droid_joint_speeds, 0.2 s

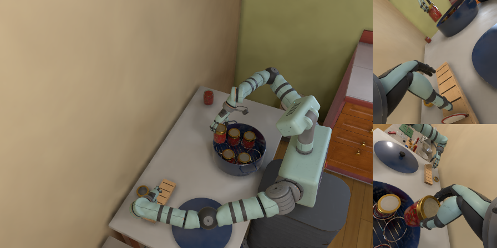R joints 93 62 -58 116 113 -77 43, 462 -60 1075, 1 0 -100, 55 84 1, 58, tips 14 4 105, 18 75 105, 3 74 105. L joints 68 52 -21 34 140 -120 -46, 604 376 940, 3 -16 -99, -18 97 -16, 79, tips 12 7 104, 18 -85 105, 3 -86 105. Torso joints 217. Base. Camera 105 937 2345, 32 -57 -76, -90 -44 -4

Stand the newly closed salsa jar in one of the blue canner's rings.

[-0.44, 0.12, 0.37, -0.12, 0.84, -0.05, -1.66, 0.48, 0.000, 0.000, 0.000, 0.000, 0.000, 0.000, 0.000, 0.000, 0.000, -0.15, 0.18, 0.16, 0.21, -0.43, 0.17, -1.07, 0.01, 0.000, 0.000, 0.000, 0.000, 0.000, 0.000, 0.000, 0.000, 0.000, 0.000, 0.000, 0.000, 0.00]
